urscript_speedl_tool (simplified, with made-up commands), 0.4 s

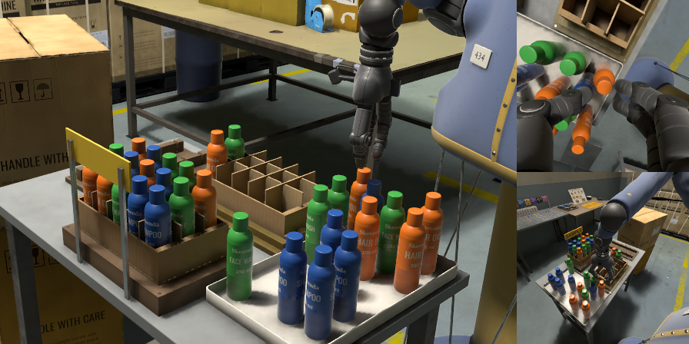R 223 506 1252, 0 100 0, 43 0 90, 30, tips 0 -27 176, 15 26 178, -15 26 178. Base. Camera 706, 1 40 91, 100 -3 0

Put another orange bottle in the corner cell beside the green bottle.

speedl(in_tool([0.000, 0.000, 0.038, 0.00, 0.00, 0.00]), a=5)
rq_move(204)
set_thumb([0.000, 0.000, 0.000])
set_index([0.000, 0.000, 0.000])
set_middle([0.000, 0.000, 0.000])
set_base([0.000, 0.000, 0.000])
